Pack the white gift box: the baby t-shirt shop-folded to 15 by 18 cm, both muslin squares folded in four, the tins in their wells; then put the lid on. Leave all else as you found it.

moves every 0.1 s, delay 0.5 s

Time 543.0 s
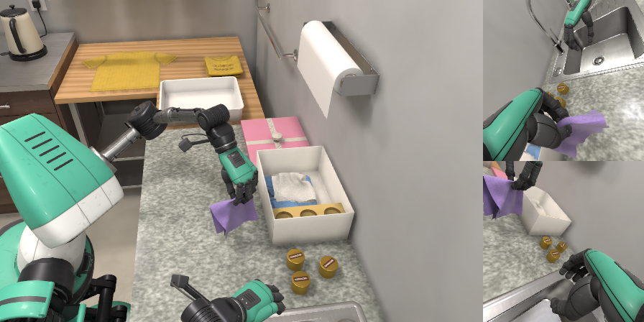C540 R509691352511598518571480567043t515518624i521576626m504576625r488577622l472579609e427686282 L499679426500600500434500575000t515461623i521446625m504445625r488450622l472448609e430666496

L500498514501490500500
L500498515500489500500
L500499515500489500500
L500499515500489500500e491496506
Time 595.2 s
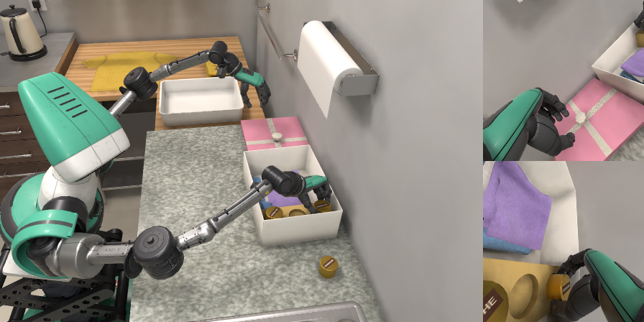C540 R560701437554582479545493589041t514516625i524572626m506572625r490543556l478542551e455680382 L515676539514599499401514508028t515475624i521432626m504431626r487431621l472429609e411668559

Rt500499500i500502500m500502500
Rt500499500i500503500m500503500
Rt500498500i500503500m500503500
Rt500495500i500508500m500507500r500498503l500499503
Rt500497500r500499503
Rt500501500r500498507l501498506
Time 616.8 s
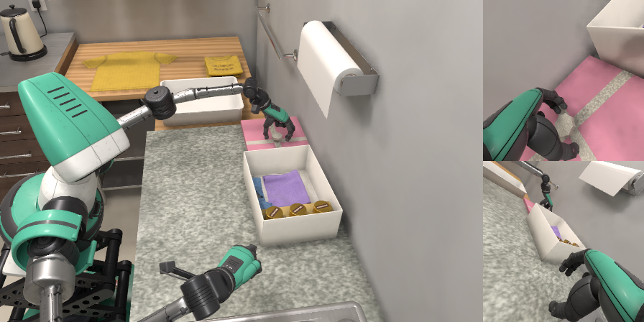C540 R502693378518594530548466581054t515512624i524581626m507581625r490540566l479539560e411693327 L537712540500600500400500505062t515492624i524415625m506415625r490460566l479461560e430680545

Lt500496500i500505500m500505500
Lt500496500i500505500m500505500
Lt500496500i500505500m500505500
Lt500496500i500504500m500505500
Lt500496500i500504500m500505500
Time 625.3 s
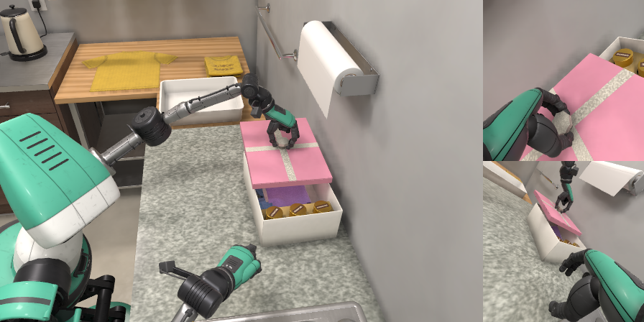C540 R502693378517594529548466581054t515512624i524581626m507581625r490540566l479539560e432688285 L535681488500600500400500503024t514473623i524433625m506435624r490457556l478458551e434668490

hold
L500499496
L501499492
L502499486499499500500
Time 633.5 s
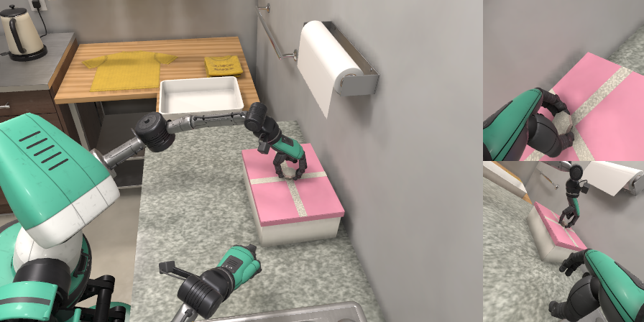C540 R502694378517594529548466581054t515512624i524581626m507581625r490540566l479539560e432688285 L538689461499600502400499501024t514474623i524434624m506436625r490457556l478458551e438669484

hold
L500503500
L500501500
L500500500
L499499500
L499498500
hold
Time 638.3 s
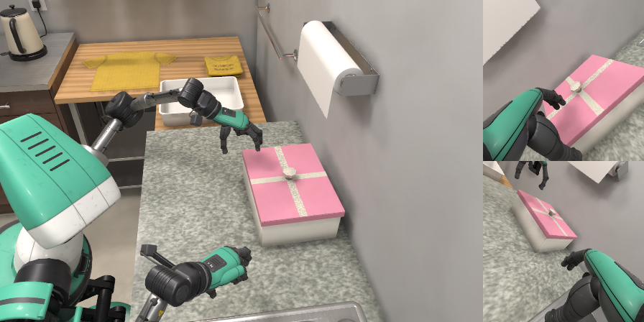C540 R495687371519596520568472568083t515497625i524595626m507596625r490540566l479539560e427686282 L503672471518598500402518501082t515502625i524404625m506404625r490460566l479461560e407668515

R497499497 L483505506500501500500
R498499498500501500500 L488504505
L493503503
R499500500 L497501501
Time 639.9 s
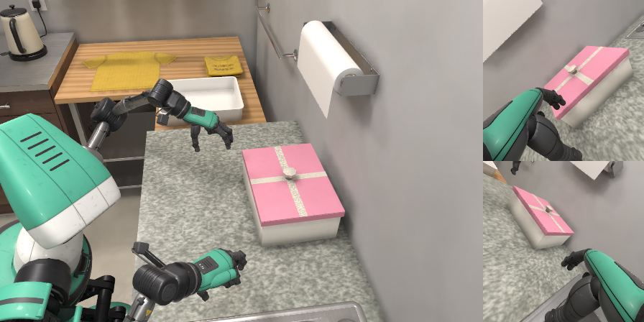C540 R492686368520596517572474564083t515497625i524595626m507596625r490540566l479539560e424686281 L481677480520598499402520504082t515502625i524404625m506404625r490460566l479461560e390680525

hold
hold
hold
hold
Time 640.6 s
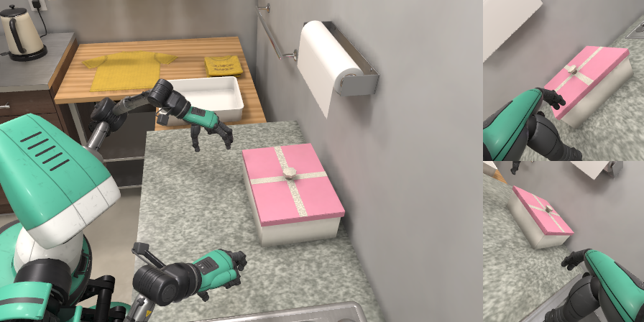C540 R492686367520596518572474564083t515497625i524595626m507596625r490540566l479539560e424686281 L481677480520598499402520504082t515502625i524404625m506404625r490460566l479461560e390680525

done
